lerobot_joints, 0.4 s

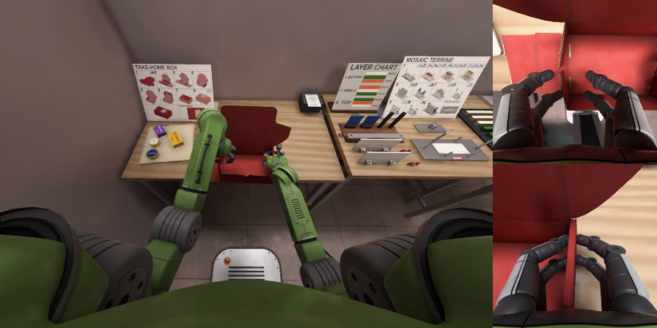R joints -12 -40 63 74 1 -53 121, 573 -132 47, 80 1 -60, 1 -100 0, 4, tips 19 -12 144, 18 8 145, -18 7 144, -18 -13 141. L joints -13 -21 87 46 44 -128 145, 521 103 112, 18 -1 -98, -6 -100 0, 46, tips 18 23 147, 18 -39 146, -18 -27 146, -18 23 147. Torso joints 681. Base. Head 0 57. Camera 101 -1 715, 54 0 -84, 0 -100 0
{"right_j1.pos": -12.4, "right_j2.pos": -39.8, "right_j3.pos": 63.1, "right_j4.pos": 73.8, "right_j5.pos": 0.7, "right_j6.pos": -53.2, "right_j7.pos": 120.7, "right_grip.pos": 3, "right_thumb_x.pos": 18.8, "right_thumb_y.pos": -11.6, "right_thumb_z.pos": 144.4, "right_index_x.pos": 18.4, "right_index_y.pos": 8.1, "right_index_z.pos": 144.6, "right_middle_x.pos": -18.4, "right_middle_y.pos": 7.0, "right_middle_z.pos": 143.9, "right_ring_x.pos": -18.4, "right_ring_y.pos": -13.4, "right_ring_z.pos": 141.1, "left_j1.pos": -13.1, "left_j2.pos": -20.6, "left_j3.pos": 86.9, "left_j4.pos": 46.3, "left_j5.pos": 44.1, "left_j6.pos": -128.1, "left_j7.pos": 145.0, "left_grip.pos": 36, "left_thumb_x.pos": 18.3, "left_thumb_y.pos": 22.7, "left_thumb_z.pos": 146.5, "left_index_x.pos": 18.4, "left_index_y.pos": -39.2, "left_index_z.pos": 146.3, "left_middle_x.pos": -18.4, "left_middle_y.pos": -26.6, "left_middle_z.pos": 146.4, "left_ring_x.pos": -18.4, "left_ring_y.pos": 22.7, "left_ring_z.pos": 146.6, "t1.pos": 681.5, "forward.pos": 0.0, "left.pos": 0.0, "turn_left.pos": 0.0, "pan.pos": 0.1, "tilt.pos": 57.4}

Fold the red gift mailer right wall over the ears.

{"right_j1.pos": -9.6, "right_j2.pos": -39.0, "right_j3.pos": 63.3, "right_j4.pos": 72.9, "right_j5.pos": 7.0, "right_j6.pos": -52.0, "right_j7.pos": 112.1, "right_grip.pos": 0, "right_thumb_x.pos": 18.9, "right_thumb_y.pos": -0.8, "right_thumb_z.pos": 139.7, "right_index_x.pos": 17.4, "right_index_y.pos": -7.1, "right_index_z.pos": 137.9, "right_middle_x.pos": -19.4, "right_middle_y.pos": -5.5, "right_middle_z.pos": 138.1, "right_ring_x.pos": -18.4, "right_ring_y.pos": -4.0, "right_ring_z.pos": 136.3, "left_j1.pos": -13.1, "left_j2.pos": -20.3, "left_j3.pos": 87.0, "left_j4.pos": 45.7, "left_j5.pos": 44.4, "left_j6.pos": -128.6, "left_j7.pos": 145.3, "left_grip.pos": 31, "left_thumb_x.pos": 18.3, "left_thumb_y.pos": 21.9, "left_thumb_z.pos": 145.9, "left_index_x.pos": 18.4, "left_index_y.pos": -31.5, "left_index_z.pos": 146.3, "left_middle_x.pos": -18.4, "left_middle_y.pos": -22.6, "left_middle_z.pos": 146.4, "left_ring_x.pos": -18.4, "left_ring_y.pos": 23.3, "left_ring_z.pos": 145.9, "t1.pos": 681.6, "forward.pos": 0.0, "left.pos": 0.0, "turn_left.pos": 0.0, "pan.pos": 0.1, "tilt.pos": 57.4}
